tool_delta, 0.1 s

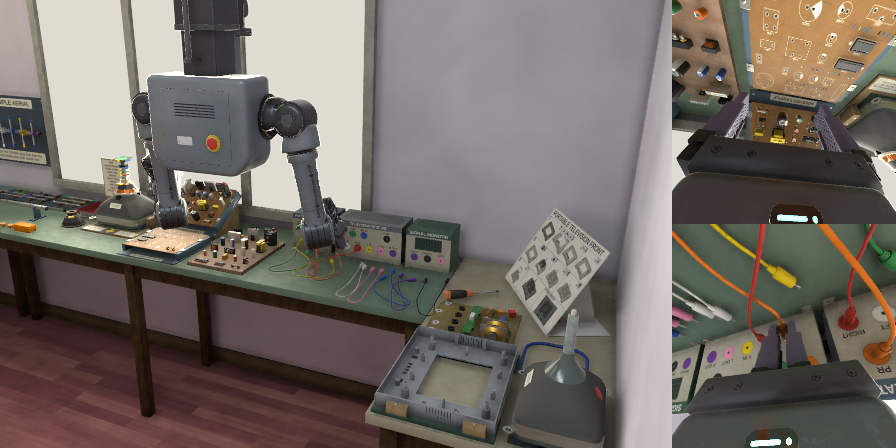R 20 820 2142, 31 85 43, -81 0 59, 12. L -635 703 2249, 16 92 36, -92 0 40, 94. Base. Camera 887, 0 33 95, 100 0 0

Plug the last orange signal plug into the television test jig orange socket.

R493510475492500487488 L500500500 B500500500
